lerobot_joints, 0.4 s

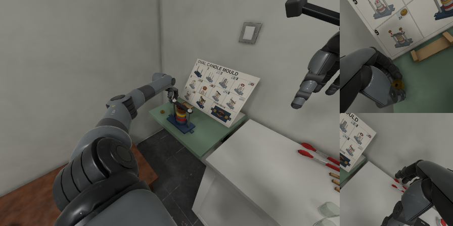R joints 113 42 -62 84 -99 98 -114, 501 69 393, 0 0 -100, 100 0 0, 96, tips 17 -13 122, 29 106 124, 6 107 125, -18 107 121. L joints 35 69 -27 52 79 -50 -8, 619 657 24, 1 0 -100, -98 -18 -1, 20, tips 17 -28 123, 25 -64 124, 6 -65 125, -13 -40 59. Torso joints 626. Camera 105 67 542, 49 60 -63, 77 -64 0
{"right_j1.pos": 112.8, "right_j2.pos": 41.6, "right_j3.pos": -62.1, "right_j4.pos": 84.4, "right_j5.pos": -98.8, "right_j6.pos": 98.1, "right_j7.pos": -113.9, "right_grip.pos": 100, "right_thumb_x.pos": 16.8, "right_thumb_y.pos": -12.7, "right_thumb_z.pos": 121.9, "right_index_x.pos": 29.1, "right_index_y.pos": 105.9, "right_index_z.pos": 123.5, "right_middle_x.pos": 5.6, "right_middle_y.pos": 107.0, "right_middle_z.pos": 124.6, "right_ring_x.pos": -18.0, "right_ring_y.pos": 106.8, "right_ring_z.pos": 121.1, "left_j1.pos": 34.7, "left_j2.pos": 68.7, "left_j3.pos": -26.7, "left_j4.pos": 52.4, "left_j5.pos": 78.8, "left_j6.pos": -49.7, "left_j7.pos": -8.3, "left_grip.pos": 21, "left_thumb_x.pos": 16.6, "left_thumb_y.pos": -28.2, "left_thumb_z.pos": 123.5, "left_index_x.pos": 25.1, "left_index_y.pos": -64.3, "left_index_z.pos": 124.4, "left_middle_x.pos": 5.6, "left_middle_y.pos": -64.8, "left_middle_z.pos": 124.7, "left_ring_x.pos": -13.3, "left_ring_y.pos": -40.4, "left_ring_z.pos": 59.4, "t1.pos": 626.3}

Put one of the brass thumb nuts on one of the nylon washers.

{"right_j1.pos": 112.9, "right_j2.pos": 41.6, "right_j3.pos": -62.1, "right_j4.pos": 84.3, "right_j5.pos": -98.8, "right_j6.pos": 98.1, "right_j7.pos": -114.0, "right_grip.pos": 100, "right_thumb_x.pos": 16.8, "right_thumb_y.pos": -12.7, "right_thumb_z.pos": 121.9, "right_index_x.pos": 29.1, "right_index_y.pos": 105.9, "right_index_z.pos": 123.5, "right_middle_x.pos": 5.6, "right_middle_y.pos": 107.0, "right_middle_z.pos": 124.6, "right_ring_x.pos": -18.0, "right_ring_y.pos": 106.8, "right_ring_z.pos": 121.1, "left_j1.pos": 28.9, "left_j2.pos": 80.9, "left_j3.pos": -27.4, "left_j4.pos": 72.3, "left_j5.pos": 71.4, "left_j6.pos": -53.4, "left_j7.pos": 21.1, "left_grip.pos": 5, "left_thumb_x.pos": 17.8, "left_thumb_y.pos": -39.2, "left_thumb_z.pos": 121.5, "left_index_x.pos": 25.1, "left_index_y.pos": -61.0, "left_index_z.pos": 123.6, "left_middle_x.pos": 5.6, "left_middle_y.pos": -59.1, "left_middle_z.pos": 122.9, "left_ring_x.pos": -13.3, "left_ring_y.pos": -41.4, "left_ring_z.pos": 57.2, "t1.pos": 625.7}
